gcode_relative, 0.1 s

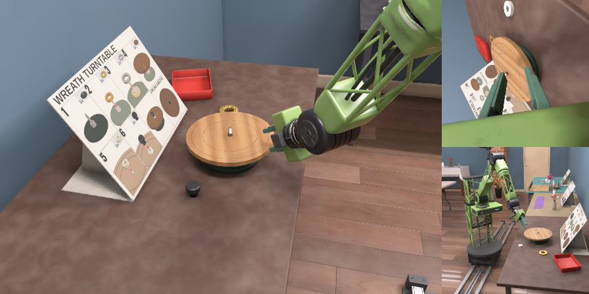R 1023 -16 101, 79 -1 -61, -61 -4 -79, 36. Base. Camera 338 467 702, 71 -36 -60, -47 -88 -3

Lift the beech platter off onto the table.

G91 G1 X-8.2 Y8.7 Z2.8 A0.5 B-4.1 C0.5 S35.7
